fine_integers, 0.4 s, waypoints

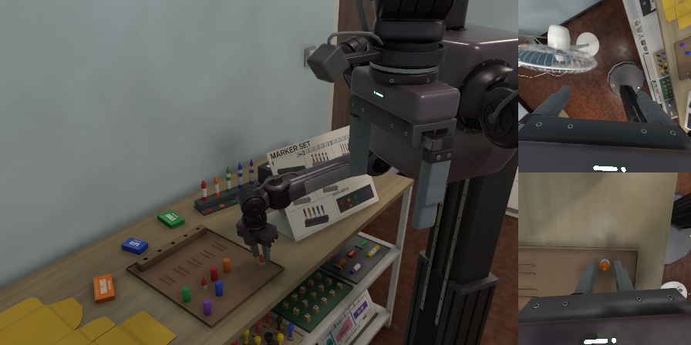R 305 -314 844, -18 -12 -98, -59 81 1, 29. L 397 346 1416, 0 0 -100, 0 -100 0, 110. Base. Camera 670 701 1647, -30 -84 -44, -94 34 -1
30469,-31356,84442,9057,-27895,887,2865,39687,34578,141569,31401,-1,-30,11000,0,0,0

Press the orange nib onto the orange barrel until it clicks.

30467,-31370,83022,9072,-27916,869,0,39687,34565,141569,31410,-1,-41,11000,5,-3,-3
